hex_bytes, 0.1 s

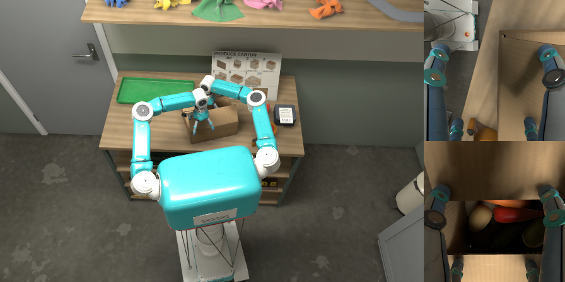R -22 1505 1187, -1 100 1, -49 1 -87, 126, tips 0 -73 123, 73 0 123, 0 72 123, -72 0 123. L -55 1436 1031, 1 100 0, -87 1 49, 126, tips 0 72 123, 73 0 123, 0 -72 124, -70 0 124. Base. Camera 1642, 0 84 54, 100 0 0

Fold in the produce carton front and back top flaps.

8008008008008008000008008008008008008008008008008008008008008008008008008000008008008008008008008008008007F48007F5800800800
